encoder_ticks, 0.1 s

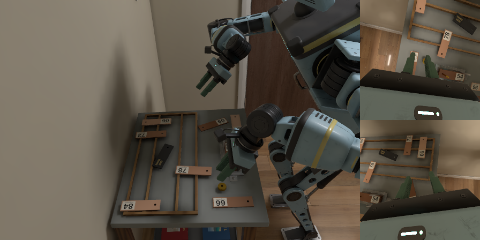R joints 107 16 -80 124 -143 97 80, 479 28 133, 67 22 -71, 31 -95 -1, 46. L joints 134 98 -100 132 -106 70 37, 431 439 123, 50 0 -87, 0 -100 0, 26. Torso joints 360. Base. Camera 467 990 754, 9 -78 -62, -100 -5 -9
3266,2232,1135,3456,423,3148,2962,46,3577,3163,907,3549,837,2840,2465,26,360,0,0,2048

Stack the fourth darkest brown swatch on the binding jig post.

3267,2230,1136,3460,423,3153,2965,46,3578,3169,909,3553,838,2842,2464,26,360,-4,0,2055
